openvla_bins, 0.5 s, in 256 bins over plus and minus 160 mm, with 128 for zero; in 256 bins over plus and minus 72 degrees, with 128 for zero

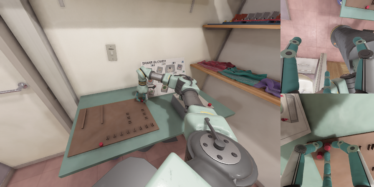R 17 51 773, 0 81 59, -38 55 -75, 30, tips 0 -23 147, 19 12 146, -20 12 147. L -395 172 68, 0 81 59, 58 -48 66, 142, tips 0 82 147, 71 -41 147, -71 -41 147. Base. Head -42 36. Camera 527, 0 -81 -59

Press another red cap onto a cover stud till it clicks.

128 129 129 128 128 128 38 128 133 128 126 126 129 131 126 129 128 128 128 128 128 128 255 128 128 128 128 128 128 128 128 128 128 128 128 128 128
